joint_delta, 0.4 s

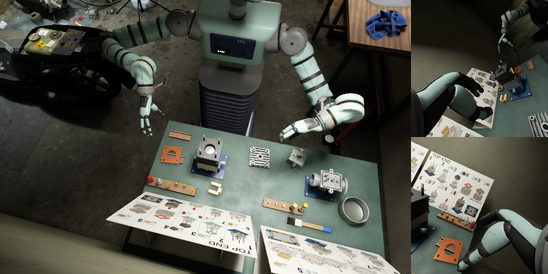R joints 56 77 -30 127 80 -80 102, 526 -207 177, 17 38 -91, 98 -15 13, 81, tips 13 -10 103, 18 89 104, 3 90 105. L joints 45 46 19 109 125 -111 16, 508 259 240, 23 -37 -90, -49 76 -44, 34, tips 12 -16 104, 17 -62 105, 3 -62 105. Torso joints 186. Base. Camera 933 94 969, -45 -12 -89, -24 97 -1

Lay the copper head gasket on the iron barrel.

R569344358380447424384500 L499500501500501500500499t500501500i500500500m500499500 B500500500
